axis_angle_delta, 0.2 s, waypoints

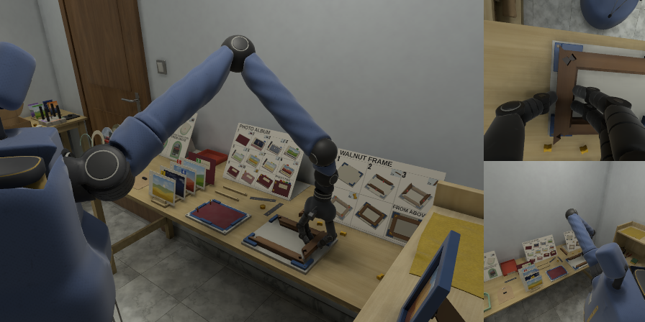R 114 -880 69, 4 9 -100, 77 63 9, 24, tips 0 -24 176, 15 23 177, -15 23 177. Base. Camera -906 -435 874, 90 -17 -41, -20 -98 -4

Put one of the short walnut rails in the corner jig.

position: 0.2 0.1 -0.3; rotation: 0.90 0.01 0.43 1.2; gripper: 0.9; thumb: 0.0 2.2 -0.9; index: 0.0 -1.9 -0.7; middle: 0.0 -1.9 -0.7
base: 0.0 0.0 0.0
